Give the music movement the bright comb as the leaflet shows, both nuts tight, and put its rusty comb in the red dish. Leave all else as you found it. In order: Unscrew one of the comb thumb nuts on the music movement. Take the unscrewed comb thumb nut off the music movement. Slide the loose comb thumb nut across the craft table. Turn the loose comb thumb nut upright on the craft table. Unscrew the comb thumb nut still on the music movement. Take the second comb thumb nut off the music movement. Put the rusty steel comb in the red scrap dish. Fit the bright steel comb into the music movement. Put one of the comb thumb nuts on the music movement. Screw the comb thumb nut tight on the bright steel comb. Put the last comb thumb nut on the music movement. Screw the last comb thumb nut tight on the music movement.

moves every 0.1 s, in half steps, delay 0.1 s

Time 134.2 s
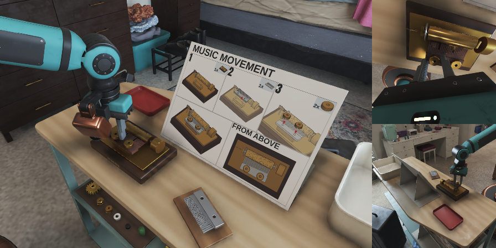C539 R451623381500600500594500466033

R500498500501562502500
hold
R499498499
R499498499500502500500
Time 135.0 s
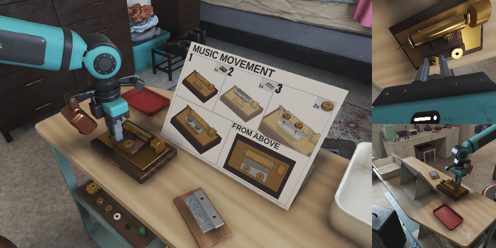C539 R451623381500600500568500427024

R497498500500492500500
R497498500500454500500
R497498500500408500500
R497498500500372500500
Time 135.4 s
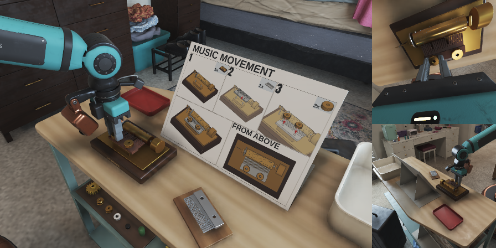C539 R451623381500600500576500435023

R497498500500354500500
R498498501500348500500
R496498501502346499500
R496498500502344500500
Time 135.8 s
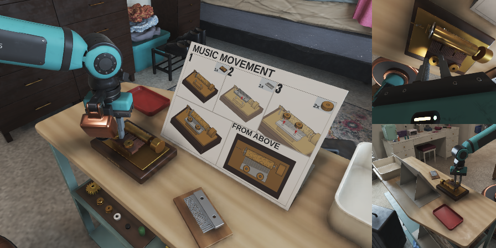C539 R451623381500600500599500515023

R496498501502344500500
R496498500500344500500
R496498500500344500500
R496498501500344500500
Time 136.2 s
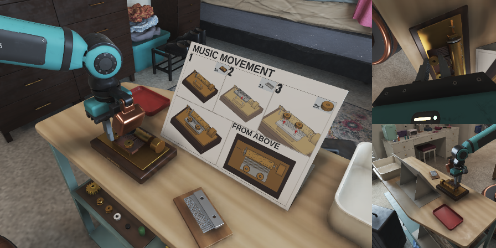C539 R452623381500600500555500584023

R496498501500346500500
R496498500500346500500
R496498501500346500500
R494498500500344502500
